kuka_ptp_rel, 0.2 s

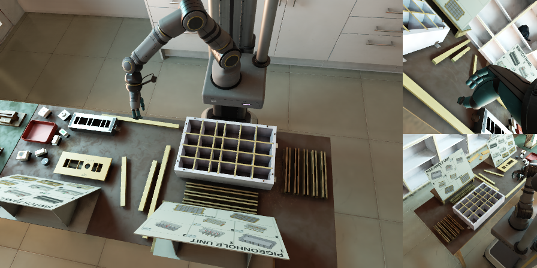R joints 57 21 -10 108 54 48 -102, 323 -343 131, 0 1 -100, 100 -2 0, 32, tips 13 17 105, 17 62 105, 3 62 105. Torso joints 542. Base. Camera 877 96 1079, -45 -15 -88, -17 98 -8

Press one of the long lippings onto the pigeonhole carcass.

PTP_REL {A1 3.16, A2 6.77, A3 -0.14, A4 -5.86, A5 1.52, A6 1.33, A7 -3.26}
GRIP(32.4)
